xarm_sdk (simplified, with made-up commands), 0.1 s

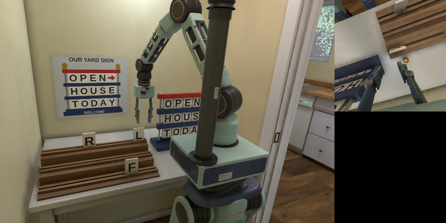R 461 156 186, -1 -2 -100, 6 100 -2, 50. Base. Camera -571 482 572, 87 -39 -30, -39 -92 6
arm.set_servo_cartesian([461.4, 156.1, 186.4, -179.1, -0.4, 176.7])
arm.set_gripper_position(309)
base.move(0.0, 0.0, 0.0)

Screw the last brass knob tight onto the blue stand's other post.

arm.set_servo_cartesian([475.1, 181.9, 151.7, -179.4, 0.0, 176.7])
base.move(-0.1, 0.2, 0.0)
